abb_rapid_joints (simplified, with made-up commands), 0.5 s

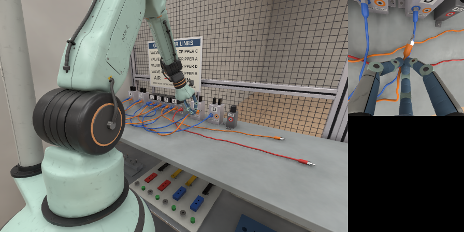R joints -18 22 109 137 -31 -11, 525 87 103, 37 -22 -90, -46 -89 3, 0, tips 0 -14 147, 6 1 149, -4 1 148. Torso joints 286. Base. Camera -149 -323 366, 74 58 -34, 61 -79 -2
MoveAbsJ [-17.7,22.3,108.7,137.2,-31.4,-11.0], v10, fine, tool0;
g_MoveTo 0.0;
Set_thumb [0.0,-14.0,146.9];
Set_index [6.2,0.7,149.2];
Set_middle [-3.6,1.2,148.0];
Set_torso [286.3];
Set_base [0.0,0.0,0.0];

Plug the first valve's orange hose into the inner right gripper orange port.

MoveAbsJ [-18.4,29.6,102.7,136.8,-22.9,-26.8], v150, fine, tool0;
g_MoveTo 43.1;
Set_thumb [0.0,13.8,129.0];
Set_index [-32.6,-18.2,112.3];
Set_middle [32.4,-18.6,113.1];
Set_base [0.1,0.0,0.0];
